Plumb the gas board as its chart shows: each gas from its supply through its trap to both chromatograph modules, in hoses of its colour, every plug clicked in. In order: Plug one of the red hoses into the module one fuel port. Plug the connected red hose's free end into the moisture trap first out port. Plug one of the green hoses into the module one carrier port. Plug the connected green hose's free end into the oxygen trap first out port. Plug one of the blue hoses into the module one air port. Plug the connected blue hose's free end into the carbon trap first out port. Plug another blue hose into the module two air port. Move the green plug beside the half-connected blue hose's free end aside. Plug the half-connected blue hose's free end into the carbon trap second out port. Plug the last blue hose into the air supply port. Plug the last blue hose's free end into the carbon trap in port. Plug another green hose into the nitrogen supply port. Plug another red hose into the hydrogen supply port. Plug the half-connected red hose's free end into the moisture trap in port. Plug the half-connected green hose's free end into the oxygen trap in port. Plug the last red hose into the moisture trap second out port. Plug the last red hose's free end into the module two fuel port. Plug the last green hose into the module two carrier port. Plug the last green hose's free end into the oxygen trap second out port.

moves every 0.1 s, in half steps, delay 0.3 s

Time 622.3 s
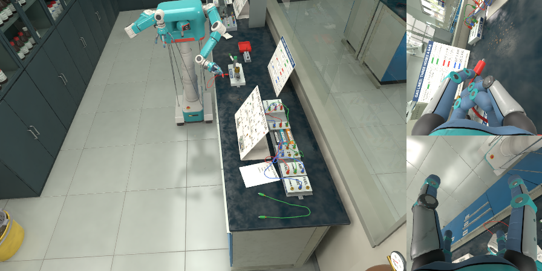C548 R395765740499600501600501504126t500427623i572500623m500572623r428500623e331742753 L508811685579527446439533428000t500482596i507500624m500517568r492500624e506754758

B565501498
B562500498
B558500498
B551500498
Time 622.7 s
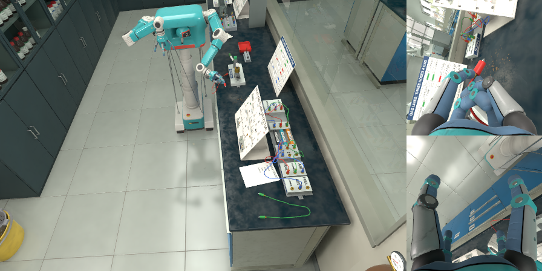C548 R397764711499600501600501505126t500427623i572500623m500572623r428500623e333742722 L511811656580527446440533427000t500483596i507500624m500517568r492500624e508754729

B545500499
B537500499
B529500499
B521500499
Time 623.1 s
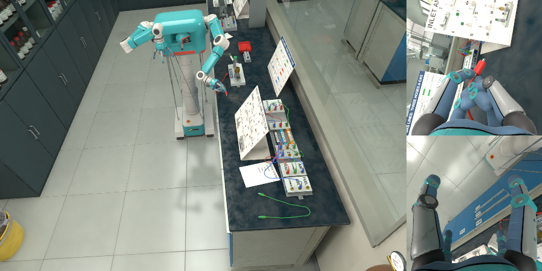C548 R398765687499600501600501505126t500427623i572500623m500572623r428500623e335742700 L512811633580527446440533427000t500482596i507500624m500517568r492500624e509754706

B511500499
hold
hold
hold
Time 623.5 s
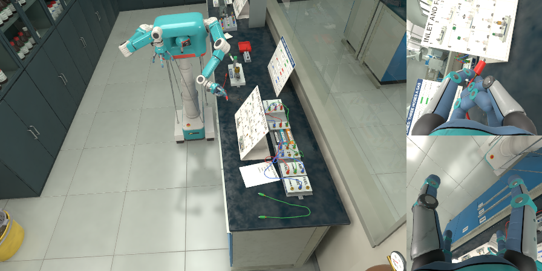C548 R398765678499600501600501505126t500427623i572500623m500572623r428500623e335742691 L512811623580527446440533428000t500483596i507500624m500517568r492500624e509754696

hold
hold
hold
hold
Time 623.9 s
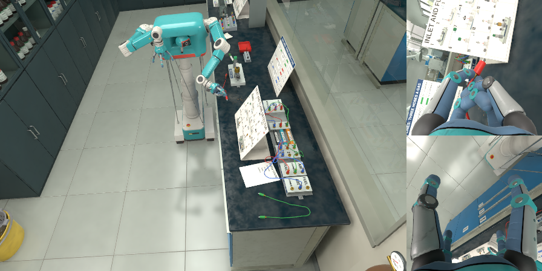C548 R398765678499600501600501505126t500427623i572500623m500572623r428500623e335742690 L512811623580527446440533428000t500482596i507500624m500517568r492500624e509754696

hold
hold
B501500500
B504500500
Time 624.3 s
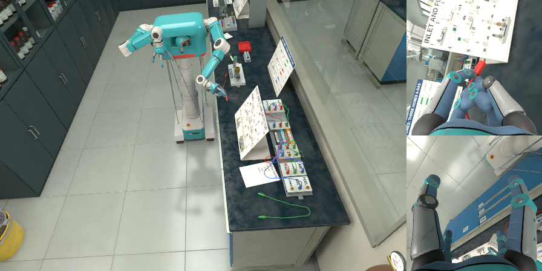C548 R398764678499600501600501505126t500427623i572500623m500572623r428500623e335742691 L512811623580527446440533428000t500482596i507500624m500517568r492500624e509754696

B508500500
B512500500
B517500500
B521500500
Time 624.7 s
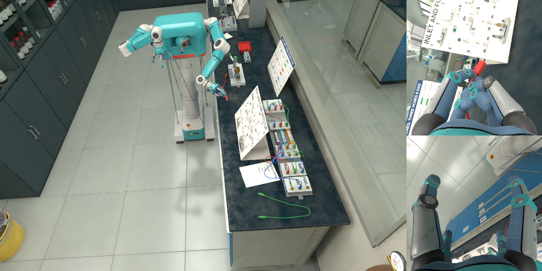C548 R398764677499600501600501505126t500427623i572500623m500572623r428500623e335742689 L512810622580527446440533427000t500483596i507500624m500516568r492500624e509754694

B525500500
B530500500
B535500499
B538500499
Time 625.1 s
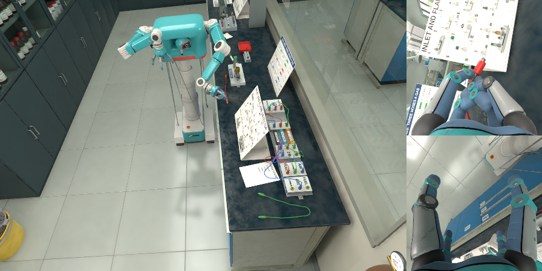C548 R399764668499600501600501505126t500427623i572500623m500572623r428500623e335742680 L513811613580527446440533427000t500482596i507500624m500517568r492500624e510754686

B542500499
B546500499
B549500499
B552500499
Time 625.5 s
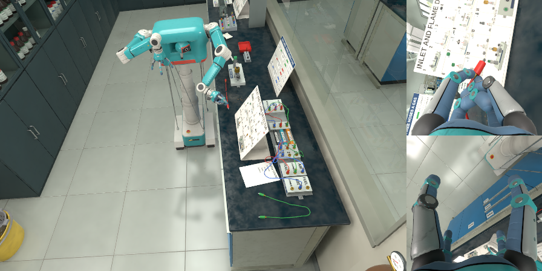C548 R400764648499600501600501505126t500427623i572500623m500572623r428500623e336742663 L514810593580527446440533427000t500482596i507500624m500517567r492500624e511754669

B555500499
B559500498
B561500498
B564499498
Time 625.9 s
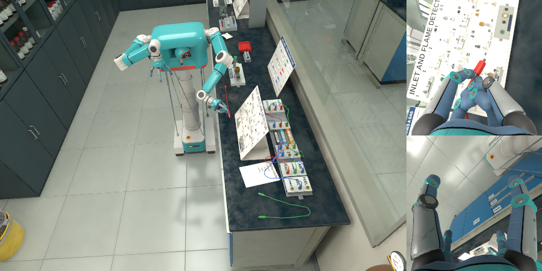C548 R401764628499600501600501505126t500427623i572500623m500572623r428500623e337742640 L515810573580527446440533427000t500483596i507500624m500516568r492500624e512754646

B566499498
B568499501
B570500502
B572500502
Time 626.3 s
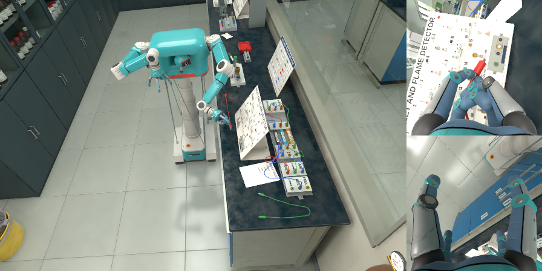C548 R402764600499600501600501504126t500427623i572500623m500572623r428500623e338742613 L515811544579527445439533428000t500482596i507500624m500517568r492500624e513754617

B572500502
B573500501
B574500501
B574500501
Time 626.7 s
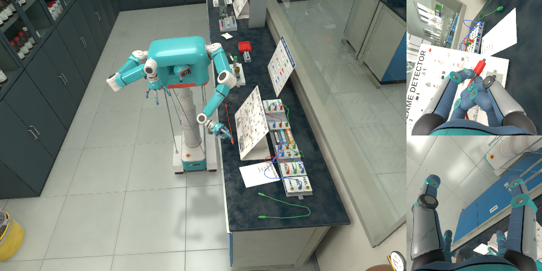C548 R403765569499600501600501504126t500427623i572500623m500572623r428500623e340742581 L516811513579527445439533428000t500482596i507500624m500517568r492500624e514754586

B574500501
B574500500
B573500500
B573500500
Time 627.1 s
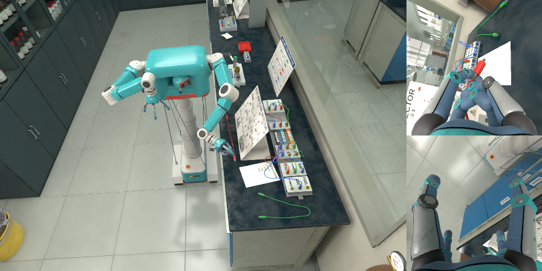C548 R404764536499600501600501504126t500427623i572500623m500572623r428500623e341742548 L518811480579527445439533428000t500483596i507500624m500517568r492500624e516754553

B572500500
B571500500
B569500499
B567500499
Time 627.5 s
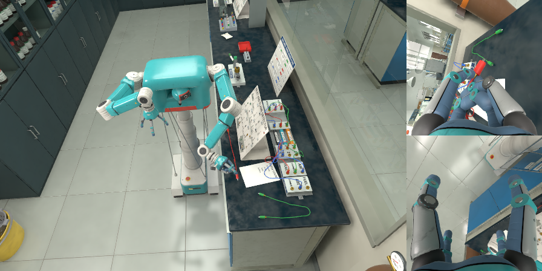C548 R406764504499600501600501504126t500427623i572500623m500572623r428500623e342742516 L519811448579527445439533428000t500482596i507500624m500517568r492500624e517754521

B565500499
B564500499
B561500499
B557500498
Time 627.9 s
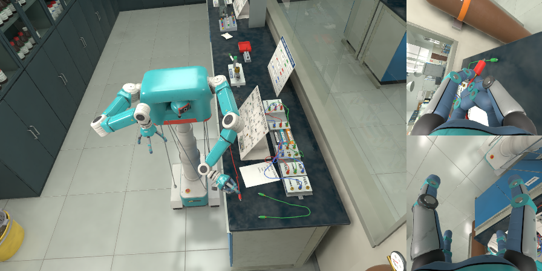C548 R407764474499600501600501504126t500427623i572500623m500572623r428500623e344742487 L520811418579527445439533428000t500483596i507500624m500517568r492500624e518754491

B555500498
B552500499
B548499499
B544499499
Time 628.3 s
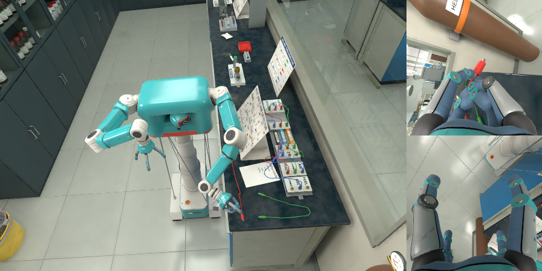C548 R408764445499600501600501504126t500427623i572500623m500572623r428500623e345742461 L521811389579527445439533428000t500482596i507500624m500517568r492500624e519754465

B541499501
B537499503
B533499502
B528499502
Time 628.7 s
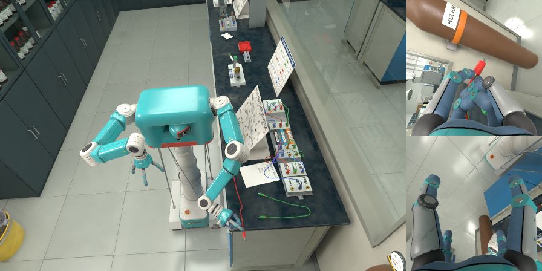C548 R408764428499600501600501503126t500427623i572500623m500572623r428500623e345742442 L521811371579527445438533428000t500482596i507500624m500517568r492500624e520754444

B524500502
B520500503
B516500502
B512500502
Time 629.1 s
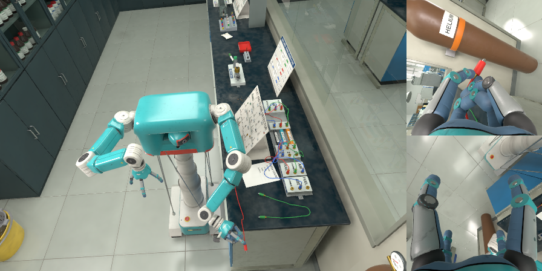C548 R409765415499600501600501503126t500427623i572500623m500572623r428500623e345742429 L521811358579527445438533428000t500483596i507500624m500516568r492500624e520754432

B507500501
hold
hold
hold
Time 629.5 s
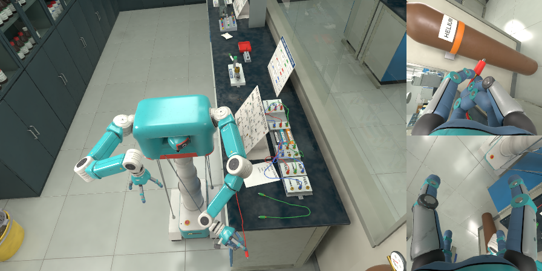C548 R409765409499600501600501503126t500427623i572500623m500572623r428500623e346742423 L522811353579527445439533428000t500482596i507500624m500517568r492500624e520754427

hold
hold
hold
L500494504 B500500500
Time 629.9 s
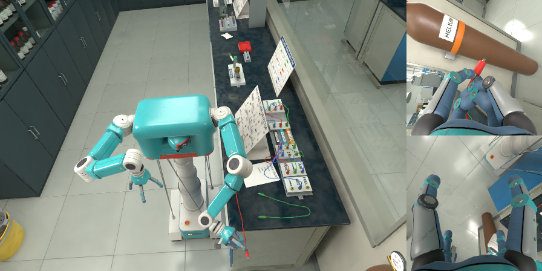C548 R409764410499600501600501504126t500427623i572500623m500572623r428500623e346742423 L522811353579527445439533428000t500482596i507500624m500517568r492500624e520754426

L502484510
L506472516
L513466525502498501500
L520464535503494499500
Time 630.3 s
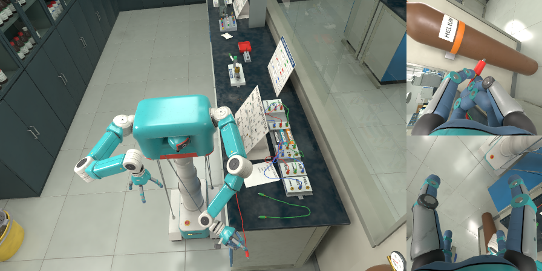C548 R409764410499600501600501504126t500427623i572500623m500572623r428500623e346742423 L522810354579527445439533428000t500483596i507500624m500516568r492500624e521753427

Re500500500 L530458543505492498500e528450510
L539454551507492499500e535438515
L548448561508488501500e547442522
L556448567510484502500
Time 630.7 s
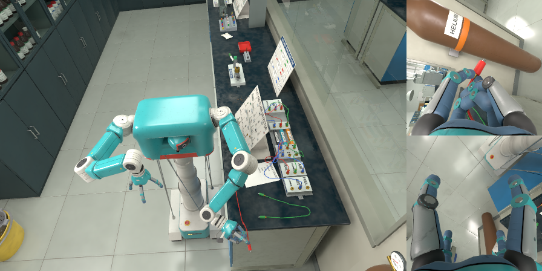C548 R409764410499600501600501504126t500427623i572500623m500572623r428500623e346742423 L527802361581528448441535427000t500482596i507500624m500517568r492500624e528744428

L563446566513482505500
L569450564515482506500
L572452561514480508500
L574456557513478510500
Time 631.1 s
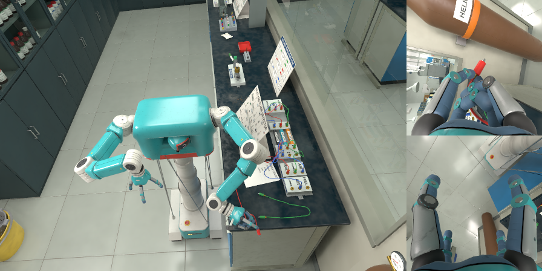C548 R409764410499600501600501504126t500427623i572500623m500572623r428500623e346742423 L539791375585533459448539424000t500482596i507500624m500517568r492500624e540732435

L574460555515478511500
L575464558514476513500
L575474564514472513500
L572482567516470513500
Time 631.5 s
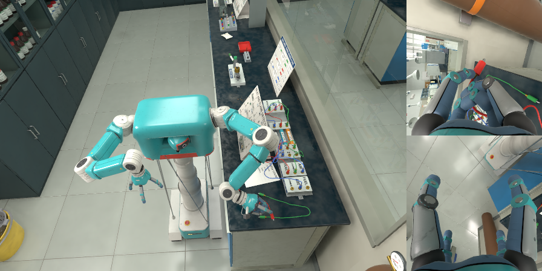C548 R409764410499600501600501504126t500427623i572500623m500572623r428500623e346742423 L557781389587545479458545421000t500482596i507500624m500517568r492500624e553724446

L567490567513470514500
L565498568512470514500
L559504571512470514500
L556508569511470515500
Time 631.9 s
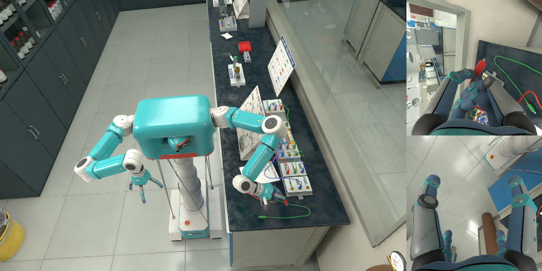C548 R409764410499600501600501504126t500427623i572500623m500572623r428500623e346742423 L571779402584554500469549419000t500482596i507500624m500517568r492500624e564722458

L555512571511468515500e524502541
L554516573511466515500
L553520574511466515500
L553522576509466515500
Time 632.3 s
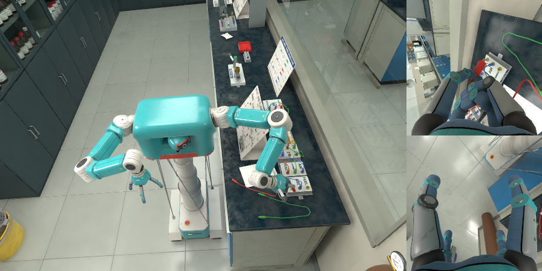C548 R409764410499600501600501504126t500427623i572500623m500572623r428500623e346742423 L584781418575562524482554418000t500483596i507500624m500517568r492500624e570723468

L549524575506466516500
L546524571506468516500
L544524571506468516500
L543522572506468516500
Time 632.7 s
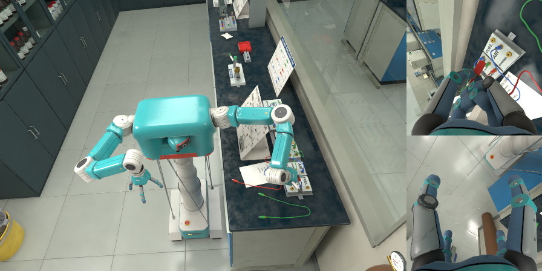C548 R409764410499600501600501504126t500427623i572500623m500572623r428500623e346742423 L596787437555568548499558419000t500482596i507500624m500517568r492500624e576725477

L541524578506466518500
L539524582504466517500
L536522580504466517500
L531518580504468517500
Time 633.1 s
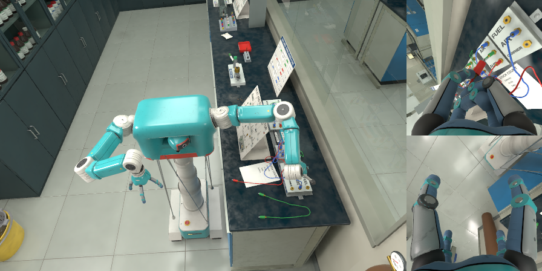C548 R409764410499600501600501504126t500427623i572500623m500572623r428500623e346742423 L604793452535571561510563423000t500482596i507500624m500517568r492500624e579728486

L524518582502468516500
L518516586501466518500
L508514590501466518500
L497512594499468517500
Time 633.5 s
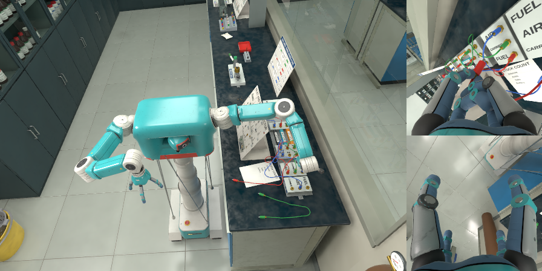C548 R409764410499600501600501504126t500427623i572500623m500572623r428500623e346742423 L610798470510572569521566428000t500483596i507500624m500516568r492500624e581730495

L489518593497470516500
L485530587497470516500
L485546572496476514500
L489556552498482510500
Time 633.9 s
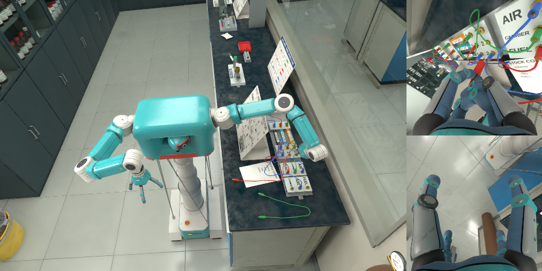C548 R409764410499600501600501504126t500427623i572500623m500572623r428500623e346742423 L610801490483572568529569434000t500482596i507500624m500517568r492500624e582730506

L493556532498490506500
L497548516499496502500
L499538508500498500500
L498532504
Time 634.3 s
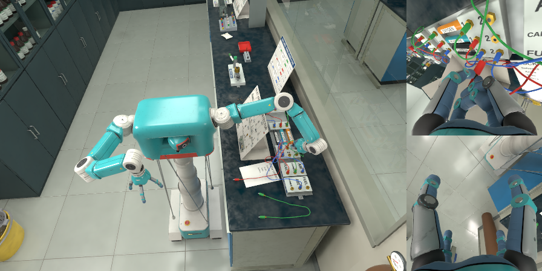C548 R409764410499600501600501504126t500427623i572500623m500572623r428500623e346742423 L607814502468571563532571437000t500482596i507500624m500517567r492500624e582731507

L499518502
hold
hold
hold
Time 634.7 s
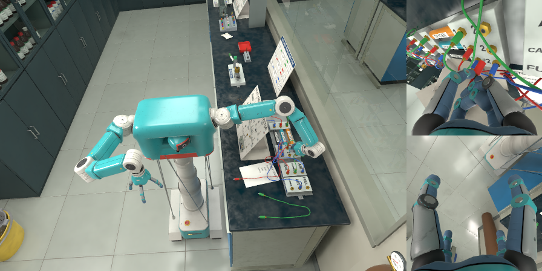C548 R409764410499600501600501504126t500427623i572500623m500572623r428500623e346742423 L607820503467571563533571438000t500483596i507500624m500516568r492500624e583733503

L499502497
L500508496
L499510497
L498510499
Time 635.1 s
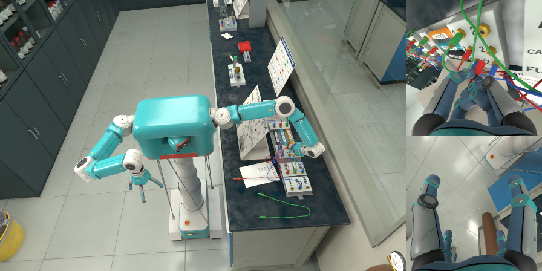C548 R409764410499600501600501504126t500427623i572500623m500572623r428500623e346742423 L607821502468571563533571437000t500482596i507500624m500517568r492500624e583733502

L499506502
hold
hold
hold
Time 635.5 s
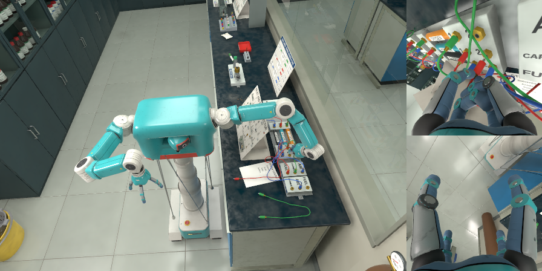C548 R409764410499600501600501504126t500427623i572500623m500572623r428500623e346742423 L607823502468571563533571437000t500482596i507500624m500517568r492500624e583735500

L500500500
L500502500
L502504501
L502506501
L499506502
L499504502
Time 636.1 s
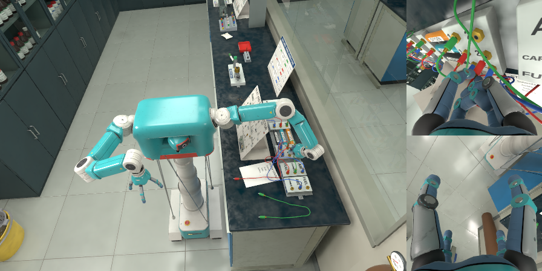C548 R409764410499600501600501504126t500427623i572500623m500572623r428500623e346742423 L607824502468571563533571437000t500482596i507500624m500517568r492500624e583735500

hold
hold
L500504500i499500499r503500498
L500508500r504500497
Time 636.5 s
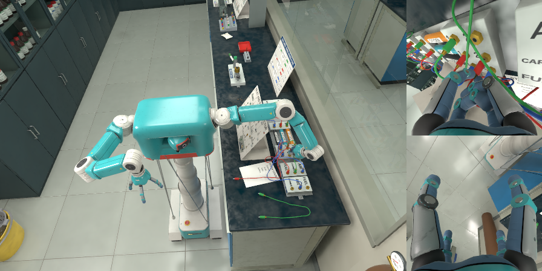C548 R409764410499600501600501504126t500427623i572500623m500572623r428500623e346742423 L607825502468571563533571438000t500482596i507500624m500517568r492500624e583736499

L500512500i498500498r505500496
L500512500i497500498r506500496e504514500
L500514500i495500498r507500497
L501516503i494500498r508500498
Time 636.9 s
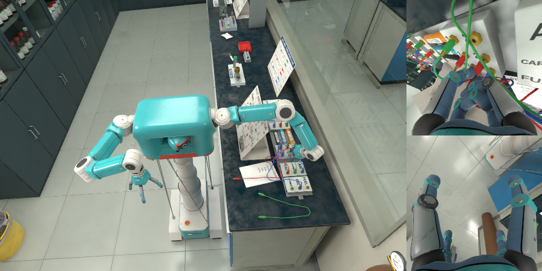C548 R409764410499600501600501504126t500427623i572500623m500572623r428500623e346742423 L607826502467570563533571438000t500483596i508500623m500516568r492500623e583737498

L501518498497500501500
L500520500
Li496500499r501500500
Li494500499r501500499
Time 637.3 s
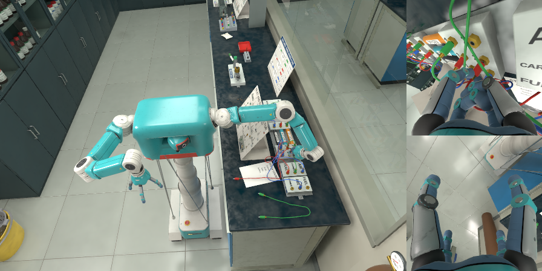C548 R409765410499600501600500504126t500427623i572500623m500572623r428500623e346742423 L607827501467571563533571438000t500482596i509500624m500517568r493500623e583738498

Li493500498
Li491500498r502500498
Li491500497r504500498
L497504501r506500498
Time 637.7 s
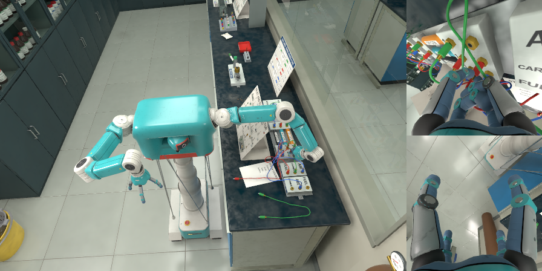C548 R409765410499600501600500504126t500427623i572500623m500572623r428500623e346742423 L607828502467570563533571438000t500482596i508500624m500517567r492500623e583739497

L497498501
L497494501
L497492501i501500498r504500499
Li504500499r506500498
